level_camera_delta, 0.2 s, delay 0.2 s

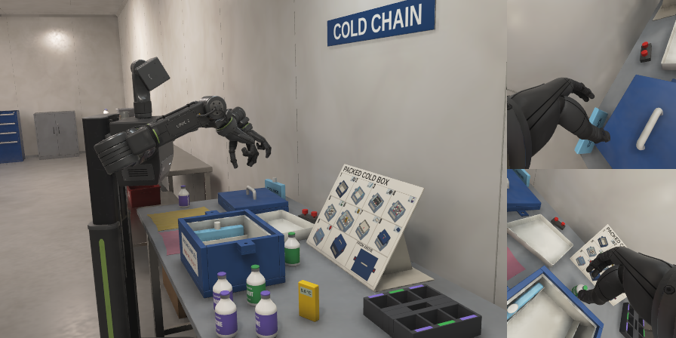R -42 250 1435, 1 100 0, 88 0 48, 34, tips 13 16 105, 20 63 105, 5 62 105, -9 34 55, -18 33 50. L 10 334 2111, 0 100 0, -100 0 9, 65, tips 13 0 104, 20 -75 105, 5 -79 105, -9 -34 56, -18 -33 50. Base. Camera 563, -1 18 98, 100 4 0

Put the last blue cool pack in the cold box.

R500500500500500500501t500499499i500500500m499500500r500500500l500500500 L520524533500533499479t500487500i500509500m500512500r500500500l500500500 B500500500
